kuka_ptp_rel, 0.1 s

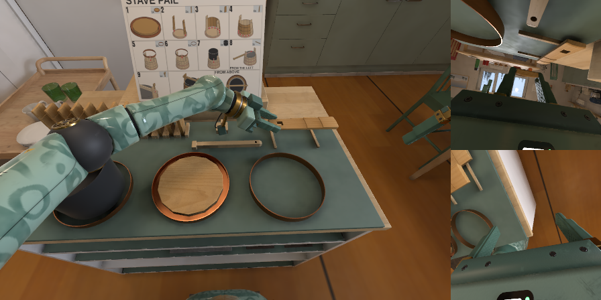R joints 74 91 -55 110 130 -107 63, 415 -467 180, 14 9 -98, -16 -98 -12, 110. L joints 81 5 -83 59 133 -49 133, 571 -159 101, 0 -87 -50, 100 0 0, 39. Torso joints 277. Base. Camera 167 -3 486, 62 -2 -78, -3 -100 0

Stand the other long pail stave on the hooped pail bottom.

R: PTP_REL {A1 0.17, A2 -0.21, A3 0.21, A4 0.48, A5 0.08, A6 -0.52, A7 0.92}
L: PTP_REL {A1 -0.10, A2 0.50, A3 0.13, A4 0.52, A5 0.07, A6 0.02, A7 -0.09}
L: GRIP(29.1)
SET_base({forward 0.0, left 9.0, turn_left 0.00})
